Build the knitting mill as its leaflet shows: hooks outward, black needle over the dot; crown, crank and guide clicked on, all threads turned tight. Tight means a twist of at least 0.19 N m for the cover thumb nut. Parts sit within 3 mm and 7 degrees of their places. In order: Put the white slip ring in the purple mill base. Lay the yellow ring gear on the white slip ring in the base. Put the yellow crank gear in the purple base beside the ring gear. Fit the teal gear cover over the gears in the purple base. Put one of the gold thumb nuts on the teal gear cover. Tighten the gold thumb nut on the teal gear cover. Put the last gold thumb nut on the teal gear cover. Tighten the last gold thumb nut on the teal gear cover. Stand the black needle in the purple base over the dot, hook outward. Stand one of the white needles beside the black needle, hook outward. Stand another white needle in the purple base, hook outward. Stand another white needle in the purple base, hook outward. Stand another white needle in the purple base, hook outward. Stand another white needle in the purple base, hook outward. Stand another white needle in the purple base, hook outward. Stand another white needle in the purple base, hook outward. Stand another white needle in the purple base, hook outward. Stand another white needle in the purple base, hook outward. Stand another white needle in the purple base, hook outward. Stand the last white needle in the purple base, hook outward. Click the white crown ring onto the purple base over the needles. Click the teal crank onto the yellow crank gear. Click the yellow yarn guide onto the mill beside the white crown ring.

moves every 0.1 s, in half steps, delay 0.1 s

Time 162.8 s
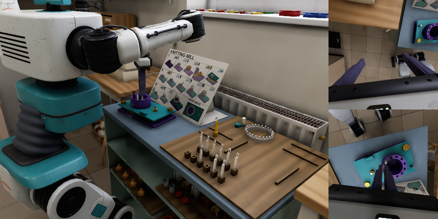C524 R475603517500600500473500596007e519521458 L402561566500600500578500438128e332487540

R500512500500500500510
R500504500500500500509
hold
hold
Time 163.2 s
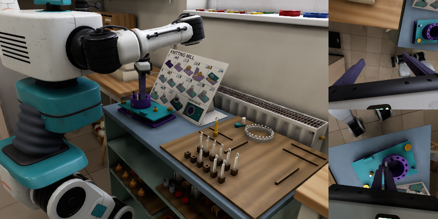C524 R475607517500600500473500596007e519523458 L402561566500600500578500438128e332487540

hold
hold
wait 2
R500456500
R503418491
